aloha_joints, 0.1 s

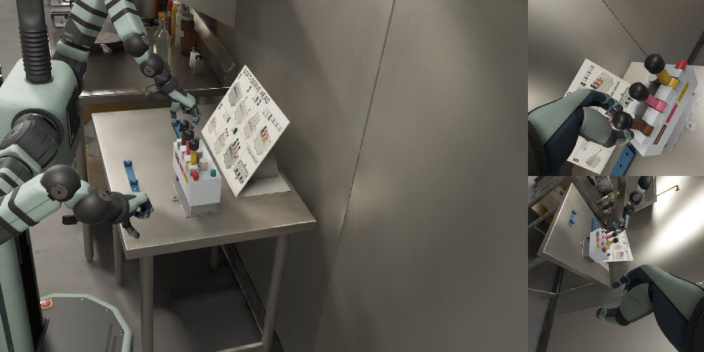R joints 129 104 90 112 83 -42 -139, 341 -384 1118, 34 16 -93, 30 91 27, 28, tips 13 11 104, 13 67 106, 5 37 62, -8 34 55. L joints 161 20 38 137 42 2 11, 418 134 1085, 0 1 -100, -100 0 0, 34, tips 12 -16 105, 20 -62 106, 5 -63 105, -9 -34 55. Torso joints 765. Base. Camera 450 -1409 1954, 12 82 -56, 99 -8 10
[2.807, 0.345, 0.670, 2.393, 0.727, 0.031, 0.195, 0.42, 0.012, -0.016, 0.105, 0.020, -0.062, 0.106, 0.005, -0.063, 0.105, -0.009, -0.034, 0.055, 2.244, 1.819, 1.573, 1.952, 1.451, -0.740, -2.424, 0.35, 0.013, 0.011, 0.104, 0.013, 0.067, 0.106, 0.005, 0.037, 0.062, -0.008, 0.034, 0.055, 0.765, 0.000, 0.000, 0.000]

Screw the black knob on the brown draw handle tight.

[2.750, 0.143, 0.799, 2.309, 0.970, -0.151, 0.740, 0.43, 0.012, -0.015, 0.105, 0.020, -0.062, 0.106, 0.005, -0.063, 0.105, -0.009, -0.034, 0.055, 2.244, 1.820, 1.573, 1.952, 1.452, -0.741, -2.425, 0.36, 0.012, 0.011, 0.104, 0.013, 0.067, 0.105, 0.005, 0.037, 0.061, -0.008, 0.034, 0.055, 0.765, 0.000, 0.000, 0.000]
